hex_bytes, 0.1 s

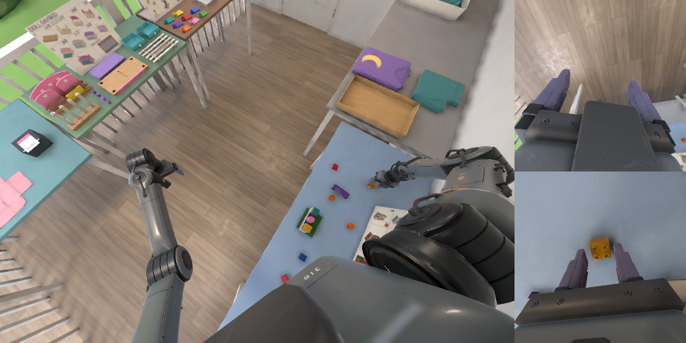R 658 932 246, 0 100 0, 89 0 -46, 44. L -397 752 226, 0 100 0, 85 0 53, 94. Base. Camera 1732, 0 95 32, 100 0 0

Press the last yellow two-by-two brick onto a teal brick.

7FB802840800800800895800800800800800800000800800800
